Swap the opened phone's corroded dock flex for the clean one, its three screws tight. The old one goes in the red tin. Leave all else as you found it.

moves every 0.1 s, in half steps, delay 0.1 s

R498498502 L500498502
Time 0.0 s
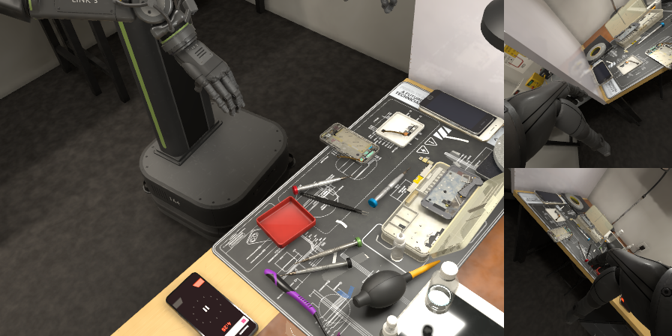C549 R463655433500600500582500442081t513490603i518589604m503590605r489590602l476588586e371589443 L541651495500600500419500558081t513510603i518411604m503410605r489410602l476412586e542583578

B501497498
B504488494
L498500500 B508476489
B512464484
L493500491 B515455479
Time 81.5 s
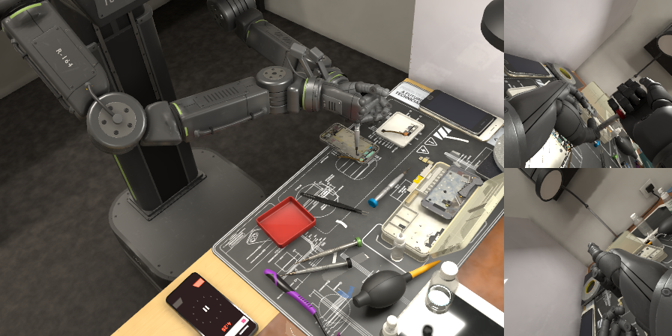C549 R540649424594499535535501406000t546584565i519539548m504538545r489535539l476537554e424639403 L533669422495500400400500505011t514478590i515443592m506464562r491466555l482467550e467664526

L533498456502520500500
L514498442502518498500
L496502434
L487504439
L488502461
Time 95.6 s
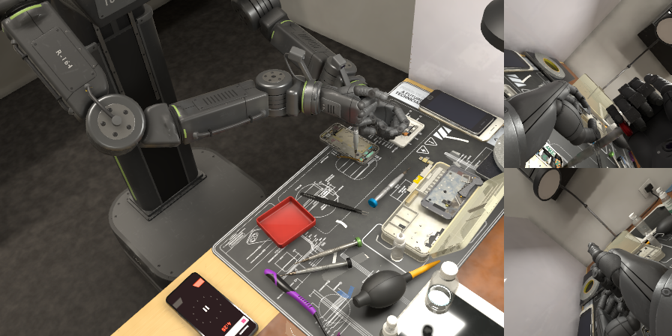C549 R539650423594499535535501406000t546584565i519539548m504538545r489535539l476536554e423640403 L537670414481500402402501519012t514479591i515443592m506464562r491466555l482467550e480662521

L507498489t500499499
L503498477
L499498470
L497498470
L496498478
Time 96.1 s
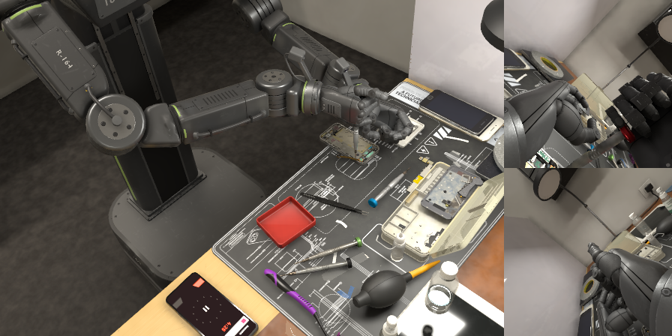C549 R539650423594499535535501406000t546584565i519539548m504538545r489535539l476536554e423640403 L538670410481500402402501519012t514478590i515443592m506464562r491466555l482467550e481662518

hold
hold
L498498500500500500500
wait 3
R498500500
hold
hold
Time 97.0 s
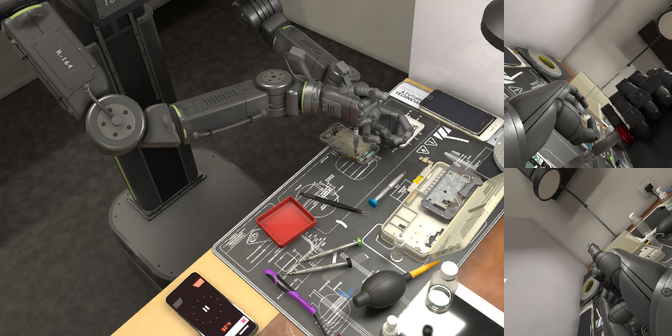C549 R539650423594499535535501406000t546584565i519539548m504538545r489535539l476536554e423640403 L538670408481500402402501519012t514478590i515443592m506464562r491466555l482467550e481662516

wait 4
L490498503
L484498504
L487498508
L491500511
L497500512
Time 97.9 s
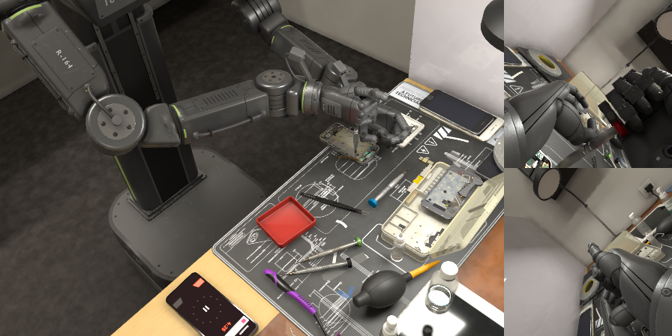C549 R539651423594499535535501406000t546584565i519539548m504538545r489535539l476536554e423640403 L537670409481500402402501519012t514478590i515443592m506464562r491466555l482467550e480662517

L499498512
L499498512e508498513
L500498514t500502501e508498513
L500498514
L500498514
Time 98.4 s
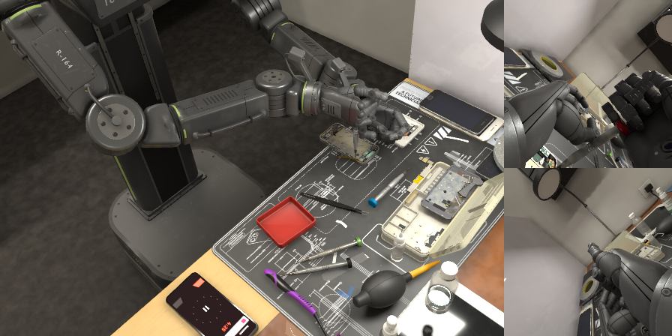C549 R539651423594499535535501406000t546584565i519539548m504538545r489535539l476536554e423640403 L537670411481500402402501519011t514477590i515443592m506464562r491466555l482467550e480662519

L499498512
L499498512
L503498508
L506498501
L507498489t500501500
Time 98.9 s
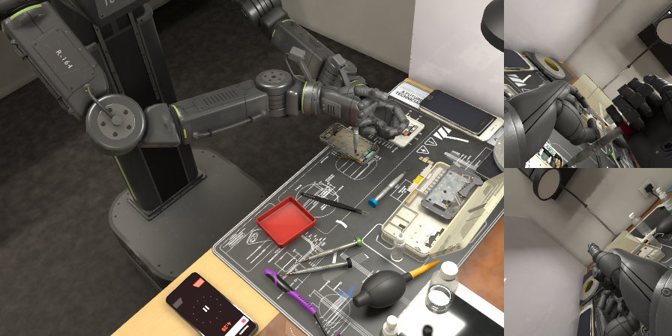C549 R539651423594499535535501406000t546584565i519539548m504538545r489535539l476536554e423640403 L537670414481500402402501519012t514478591i515443592m506464562r491466555l482467550e481662522

L505498477t500500499
L501498470
L497500470t500499500
L496498478
hold
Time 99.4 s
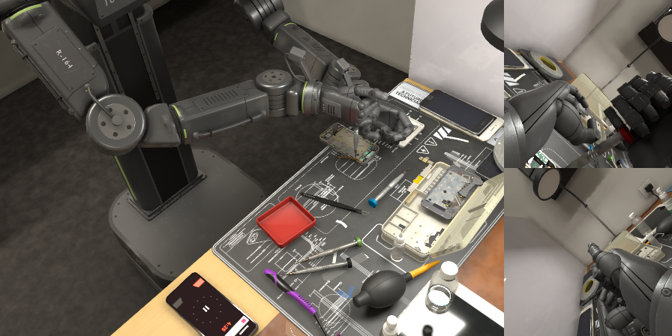C549 R539651423594499535535501406000t546584565i519539548m504538545r489535539l476536554e423640403 L538669409481500402402501519012t514479590i515443592m506464562r491466555l482467550e482661517

hold
hold
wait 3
L504498520
L509498539500502500500
L510498549500516500500
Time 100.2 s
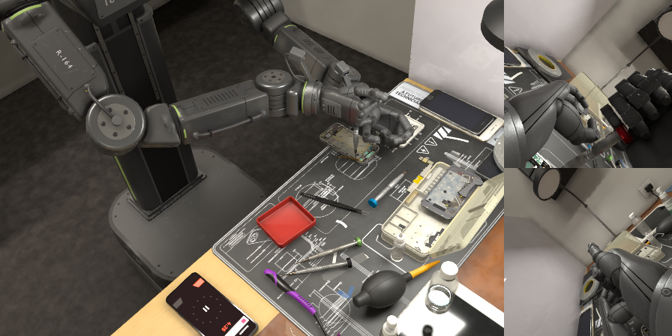C549 R539651423594499535535501406000t546584565i519539548m504538545r489535539l476536554e423640403 L538670409481500402402501519012t514478591i515443592m506464562r491466555l482467550e482661517

L505500546500530500500
L490498535500542500500
L475500529500548500500
L458500523500550500500
L452498520500548500500e544474519
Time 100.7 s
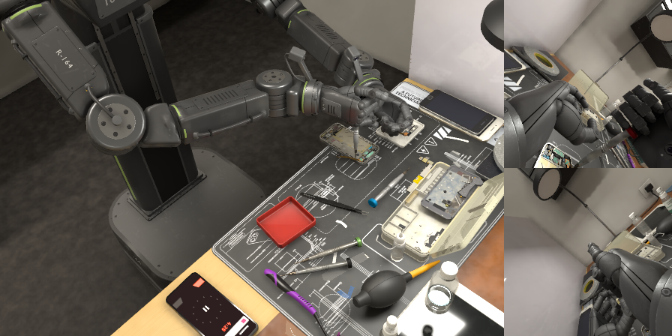C549 R539651423594499535535501406000t546584565i519539548m504538545r489535539l476536554e423640403 L537670417461500408408500539012t514478591i515443592m506464562r491466555l482467550e490658526

L453498509500548500500
L462498498500548500500
L468498488500538500500
L474498481500526500500
L480498482500514500500
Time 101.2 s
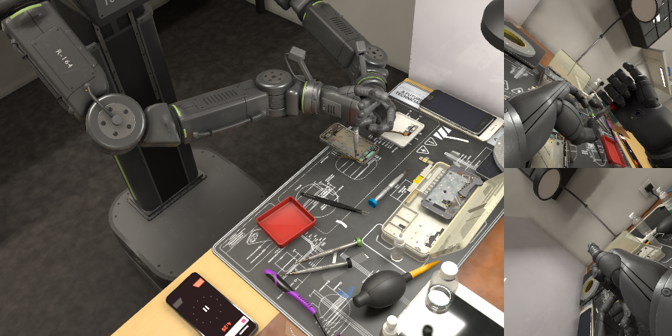C549 R539651423594499535535501406000t546584565i519539548m504538545r489535539l476536554e423640403 L528670419433500426426500567012t514478591i515443592m506464562r491466555l482467550e499653526

L484498488
L489498493
hold
hold
hold
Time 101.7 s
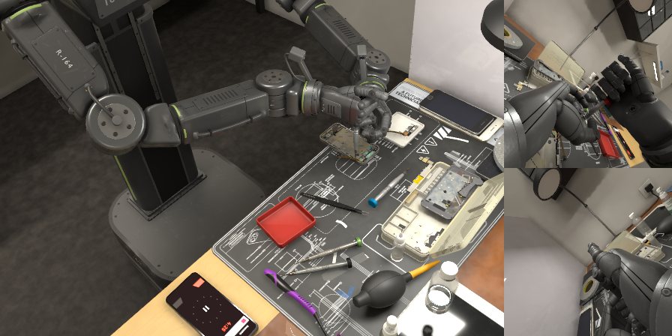C549 R539651423594499535535501406000t546584565i519539548m504538545r489535539l476536554e423640403 L525670417428499430430500572012t514478591i515443592m506464562r491466555l482467550e500653524

Lt500498500i500503500
Lt500495500i500505500
Li500505500
Li500505500
Li500505500
Lt500499500i501505500
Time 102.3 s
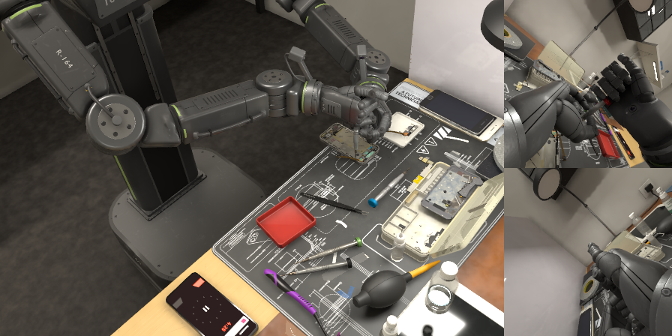C549 R539651423594499535535501406000t546584565i519539548m504538545r489535539l476536554e423640403 L525670417428500430430500572004t514473591i515449592m506464562r491466555l482467550e500653524

Lt500498500i501505500
Lt500498500i501505500
Lt500496500i500500499
Lt500498499
Lt500498498i500503498
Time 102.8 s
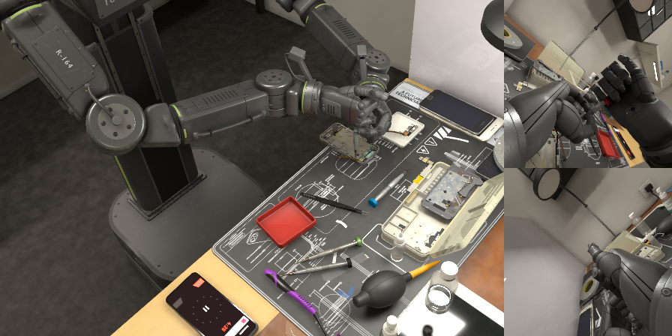C549 R539651423594499535535501406000t546584565i519539548m504538545r489535539l476536554e423640403 L525670417428500430430500572000t514471591i516453592m506464562r491466555l482467550e500653524

Lt501496497i501507497m500500498r500500498l500500498
Lt501494497i502509497m500500497
Lr500500497
Lm500500497l501500498
Li500507496m500500497r500500498
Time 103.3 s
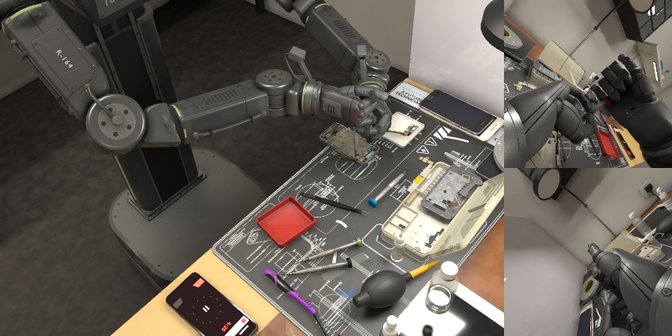C549 R539651423594499535535501406000t546584565i519539548m504538545r489535539l476536554e423640403 L525670417428500430430500572000t515470590i518455592m506464559r492466552l482467548e500653524

Lr500500498l501500498
Lm500500497r500500498l500500498
hold
Lm500500497r500500498l500500498
hold
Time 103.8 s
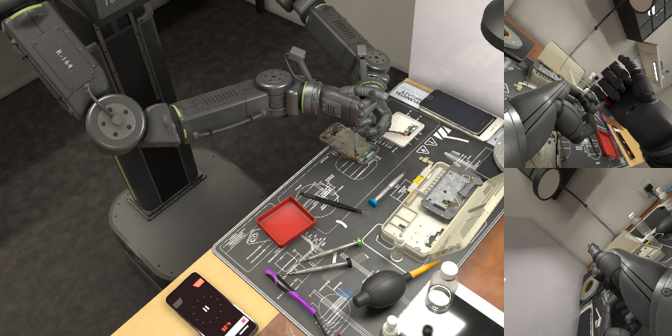C549 R539651423594499535535501406000t546584565i519539548m504538545r489535539l476536554e423640403 L525670417428499430430500572000t515470590i517455592m506464555r492466550l482467545e500653524

hold
Lm500499499r500499499l500499499
hold
hold
L498500500
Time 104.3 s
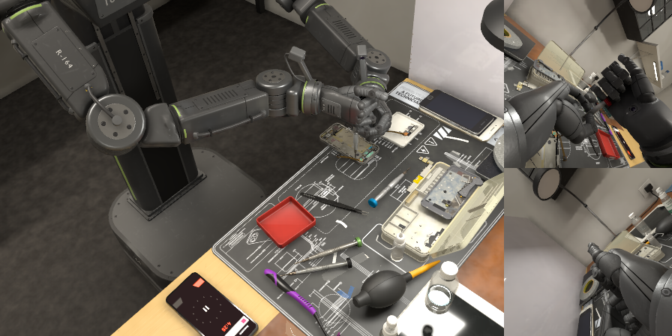C549 R539651423594499535535501406000t546584565i519539548m504538545r489535539l476536554e423640403 L525670417428499430430500572000t515470590i517455592m506463553r492466548l482466544e500653524

L498502500500498498500m500499500r500499499l500499499
L496502500500486498500
L496500500500472500500
L496500500500462500500
L496500502500458500500
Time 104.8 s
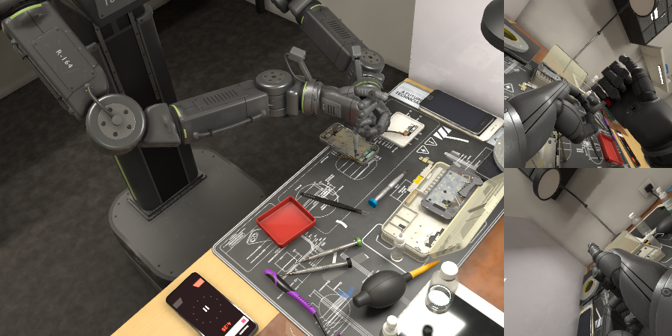C549 R539651423594499535535501406000t546584565i519539548m504538545r489535539l476536554e423640403 L525670417435500424424501565000t515470590i517455592m506462553r492465547l482465543e498654525

L496500502500456500500
L496500500500454500500
L496500500500454500500
L496500500500456500500
L496500500500456500500
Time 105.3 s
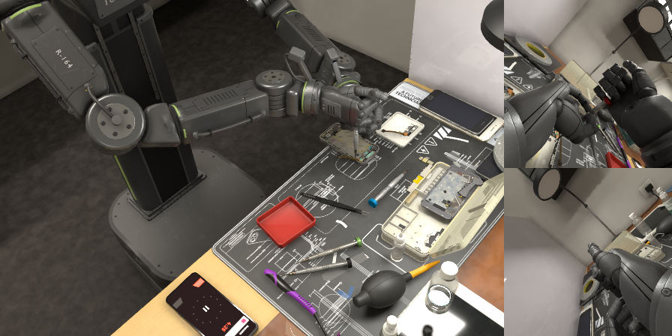C549 R539651423594499535535501406000t546584565i519539548m504538545r489535539l476537554e423640403 L526670417463500407407501537000t515471590i517455592m506462553r492465547l482465543e485659529

L496500500500456500500
L496498500500454500500
L496498500498454500500
L496498500498454500500
L496500500500456500500
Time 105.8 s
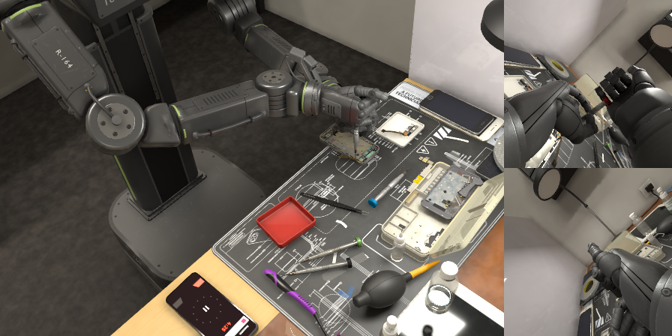C549 R539651423594499535535501406000t546584565i519539548m504538545r489535539l476537554e423640403 L527670417494500400400501506000t515471590i517456592m506462553r492465547l482465543e465664523

L496502500500470502500
L498500500500484502500
R498494502 L500494500
R500490502 L500490500
R498490502 L498490500
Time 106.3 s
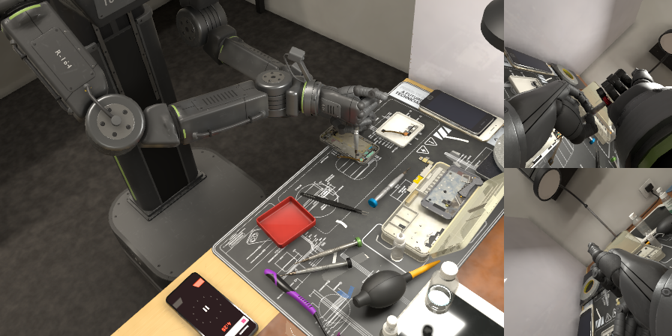C549 R539650423594499535535501406000t546584565i519539548m504538545r489535539l476537554e423640403 L527669417510500401401500490000t515471590i517456592m506462553r492465547l482465543e448664510

R498492500
hold
hold
hold
Lt501495498i500505497r500499500
Lt500498499i500502499
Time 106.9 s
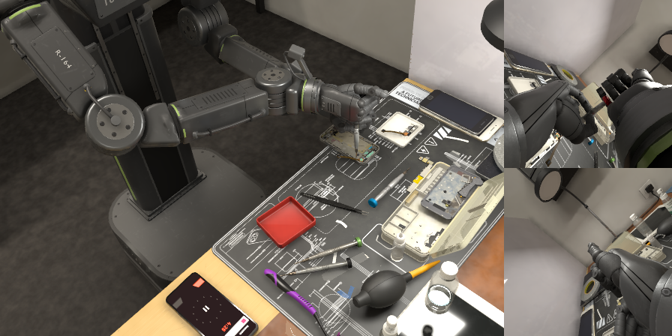C549 R539649423594499535535501406000t546584565i519539548m504538545r489535539l476537554e423640402 L527669416510500401401500490000t515471590i517455592m506462553r492465547l482465543e448664511

Lt500501500i500499500r500501500
Lt500502500i500499500r500501500
Lt500502500i500498500
Lt500503500i500498500
Lt500506501i500492500m500500501r500500501l500500501
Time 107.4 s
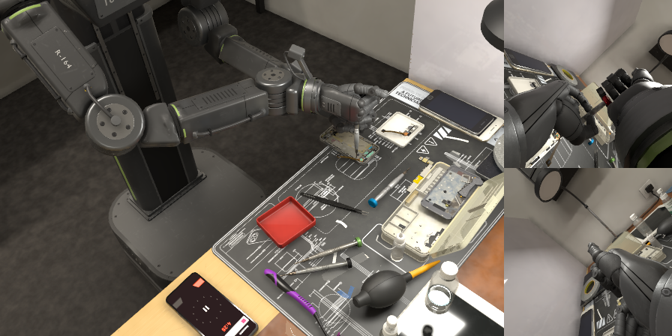C549 R539649423594499535535501406000t546584565i519539548m504538545r489535539l476537554e423640402 L527669416510500401401500490003t515473590i516453592m506462553r492465547l482465543e448664511

Lt500507501i499490500m500501504r500502502
Lt499504500m500502506r500501505l500501503
Lt499501500i498496500m500501506r500501504l501503504
Lt500499499m500500505l501502505
Lm500500504r500500502
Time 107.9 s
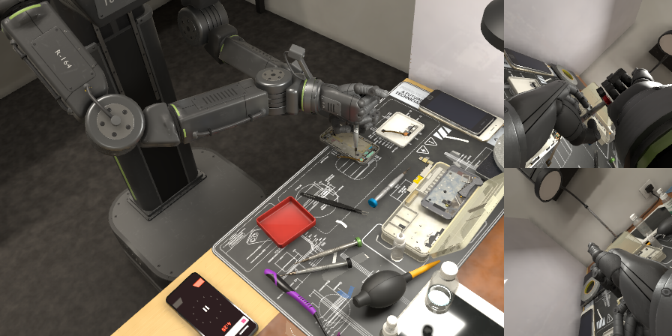C549 R539649423594499535535501406000t546584565i519539548m504538545r489535539l476537554e423640402 L527669416510500401401500490012t514479591i515443592m506464559r492467552l482467546e448664511

hold
Lr500500502l500500501
L500498504l500500501
L500500514500506500500r500500502l500500501
L499502528500512500500
L508502533500518500500
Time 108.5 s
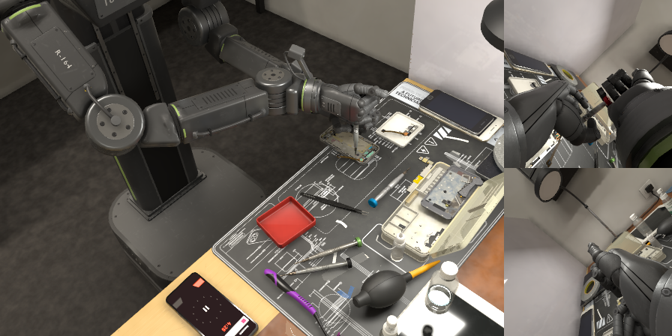C549 R539649423594499535535501406000t546584565i519539548m504538545r489535539l476537554e423640402 L527669418509500400400500491012t514478590i514444592m506464562r492467555l482467550e451664515

L520500532500520500500
L538498520500520498500
L553498506500520498500
L559498491500520500500
L558498477500520500500
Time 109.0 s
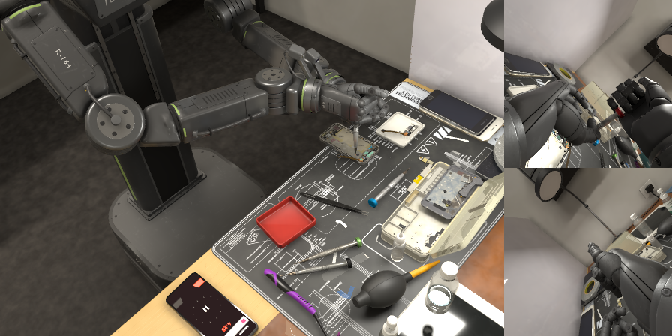C549 R539649423594499535535501406000t546584565i519539548m504538545r489535539l476537554e423640402 L532669422496500400400501504012t514478590i514444592m506464562r492467555l482467550e465664525

L540498459500520500500
L520498445502518500500
L499500438502512500500
L487502441
L485504459
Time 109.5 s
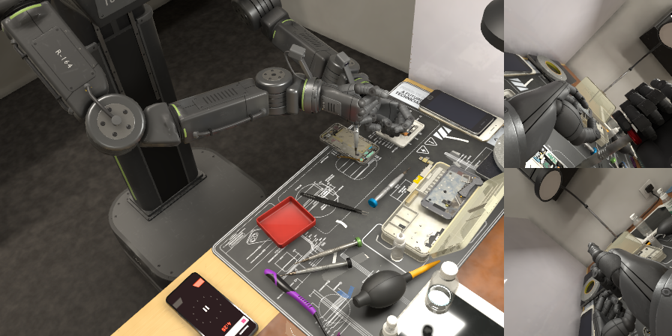C549 R539649423594499535535501406000t546584565i519539548m504538545r489535539l476537554e423640402 L540669413482500402402500518012t514478590i514444592m506464562r492467555l482467550e481662520

hold
L495500494
hold
hold
hold
